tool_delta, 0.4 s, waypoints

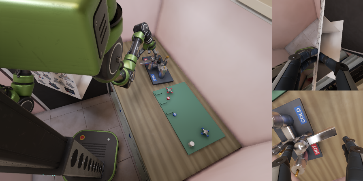R 138 678 769, 0 100 0, -100 0 -1, 126, tips 0 -75 146, 12 74 147, -12 74 147. L -517 599 606, -29 96 -2, 37 13 92, 0, tips 0 7 144, 12 -6 146, -12 -7 146. Base. Camera 1671, 7 82 56, 100 -8 0

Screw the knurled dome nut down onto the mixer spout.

R500496501t500504500i500496500m500496500 L500499499500500500500t500475485i500522487m500523487 B500500500
